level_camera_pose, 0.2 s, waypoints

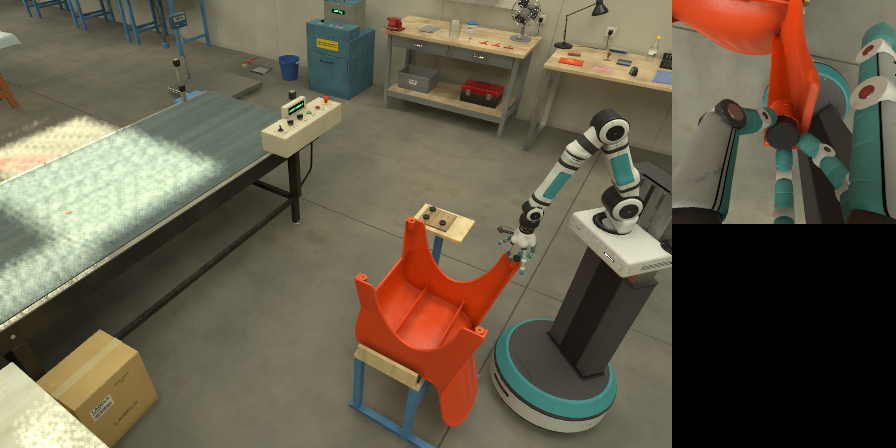R 784 1352 1475, 0 100 0, 98 0 19, 30, tips 0 -24 147, 99 -32 141, 13 18 146, -13 18 147, -89 -29 145. Base. Camera 1840, 0 62 78, 100 0 0
R696838619500600500598500519030t500500500i500500500m500500500r500500500l500500500 B500500500

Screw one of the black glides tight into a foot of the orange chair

R696838619500600500589500546031m501500500r499501500
